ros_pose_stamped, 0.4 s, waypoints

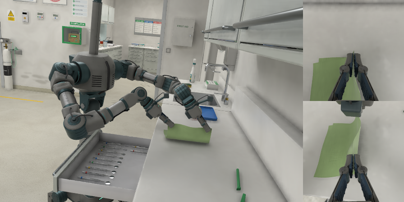R 559 39 182, 62 48 -62, 61 -79 0, 2. L 712 132 182, 58 30 -76, 46 -89 0, 2. Base. Camera 1145 -945 609, -57 78 -27, 79 61 9
right_pose: {position: {x: 0.5585, y: 0.0390, z: 0.1815}, orientation: {x: -0.852, y: -0.289, z: -0.413, w: 0.141}}
right_gripper: {position: 0.0020}
left_pose: {position: {x: 0.7116, y: 0.1320, z: 0.1822}, orientation: {x: -0.912, y: -0.221, z: -0.336, w: 0.084}}
left_gripper: {position: 0.0023}
base: {forward: 0.0000, left: 0.0000, turn_left: 0.000}

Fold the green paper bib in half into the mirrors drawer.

right_pose: {position: {x: 0.5817, y: 0.0028, z: 0.1424}, orientation: {x: -0.854, y: -0.289, z: -0.408, w: 0.141}}
right_gripper: {position: 0.0027}
left_pose: {position: {x: 0.7347, y: 0.0957, z: 0.1443}, orientation: {x: -0.914, y: -0.219, z: -0.333, w: 0.079}}
left_gripper: {position: 0.0046}
base: {forward: 0.0001, left: 0.0000, turn_left: 0.000}
